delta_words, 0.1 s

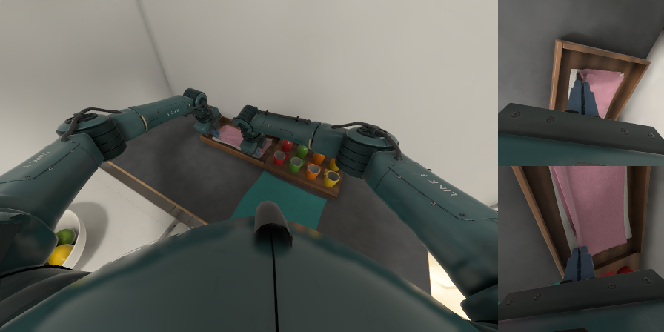R 31 495 468, 16 95 27, 48 -31 82, 2. L -146 493 572, 16 95 27, 47 -31 83, 2. Base. Head 6 52. Camera 529, 0 78 62, 100 0 0

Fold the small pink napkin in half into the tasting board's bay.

R right 0 open 15 L right 0 open 15 B500500500
